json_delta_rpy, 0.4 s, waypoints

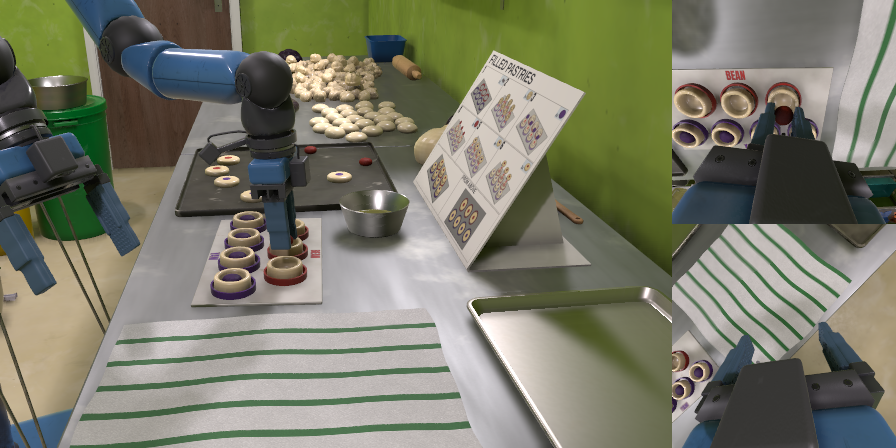R 395 -479 171, 50 -27 -82, -48 -88 0, 94. L 550 -173 70, 7 -1 -100, -12 -99 0, 27. Base. Camera 681 -1099 456, -5 93 -37, 100 5 -1

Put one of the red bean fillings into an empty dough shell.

{"right": {"position": {"x": 0.0, "y": 0.1, "z": 0.0}}, "left": {"position": {"x": -0.6, "y": 0.4, "z": -22.3}, "rotation": {"roll": -0.5, "pitch": 0.0, "yaw": 0.0}}, "base": {"forward": 0.0, "left": -0.1, "turn_left": 0.0}}
